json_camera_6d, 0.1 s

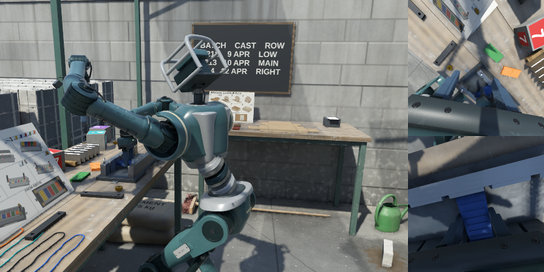R -349 121 1453, -2 98 22, -17 21 -96, 48. L -477 -72 1236, -1 98 21, -42 -20 88, 64. Base. Camera 475, 2 -98 -21
{"right": {"position": [-0.349, 0.121, 1.453], "rotation": [0.986, 0.055, -0.160, -0.169, 0.209, -0.963], "gripper": 0.048}, "left": {"position": [-0.477, -0.072, 1.236], "rotation": [-0.906, 0.082, -0.416, -0.424, -0.196, 0.884], "gripper": 0.064}, "base": [0.000, 0.000, 0.000]}

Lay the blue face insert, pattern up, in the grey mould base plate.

{"right": {"position": [-0.348, 0.126, 1.453], "rotation": [0.985, 0.056, -0.160, -0.169, 0.208, -0.963], "gripper": 0.038}, "left": {"position": [-0.477, -0.072, 1.236], "rotation": [-0.906, 0.082, -0.416, -0.424, -0.196, 0.884], "gripper": 0.064}, "base": [0.000, 0.000, 0.000]}
